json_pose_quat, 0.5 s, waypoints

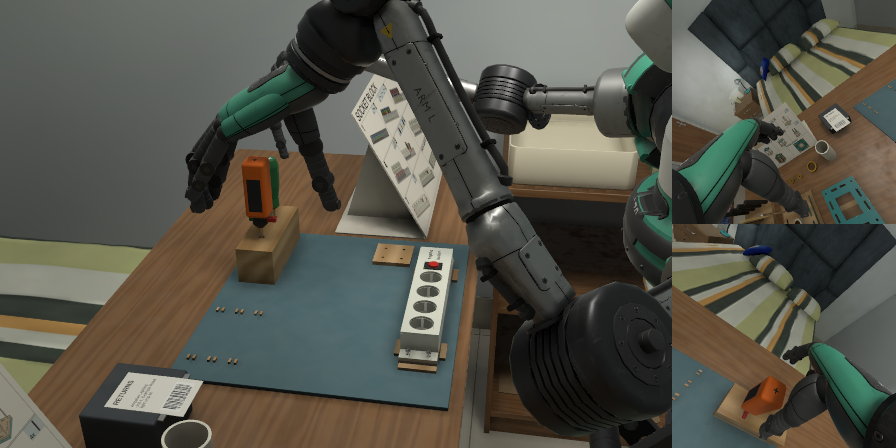R 717 -313 256, 6 3 -100, 100 0 6, 96, tips 15 -11 124, 24 103 125, 6 105 125, -10 40 66, -22 39 59. L 496 299 462, 1 -1 -100, -100 0 -1, 96, tips 15 12 123, 21 -106 124, 4 -106 125, -13 -107 122, -28 -104 102. Base. Camera 286 948 775, 20 -87 -45, -98 -20 -3
{"right": {"position": [0.717, -0.313, 0.256], "rotation": [0.009, 0.707, 0.706, 0.033], "gripper": 0.096, "thumb": [0.015, -0.011, 0.124], "index": [0.024, 0.103, 0.125], "middle": [0.006, 0.105, 0.125], "ring": [-0.010, 0.040, 0.066], "little": [-0.022, 0.039, 0.059]}, "left": {"position": [0.496, 0.299, 0.462], "rotation": [0.000, 0.707, -0.707, 0.004], "gripper": 0.096, "thumb": [0.015, 0.012, 0.123], "index": [0.021, -0.106, 0.124], "middle": [0.004, -0.106, 0.125], "ring": [-0.013, -0.107, 0.122], "little": [-0.028, -0.104, 0.102]}, "base": [0.000, 0.000, 0.000]}

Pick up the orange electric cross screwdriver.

{"right": {"position": [0.719, -0.315, 0.185], "rotation": [0.003, 0.710, 0.703, 0.035], "gripper": 0.065, "thumb": [0.015, 0.008, 0.125], "index": [0.024, 0.086, 0.126], "middle": [0.006, 0.089, 0.125]}}
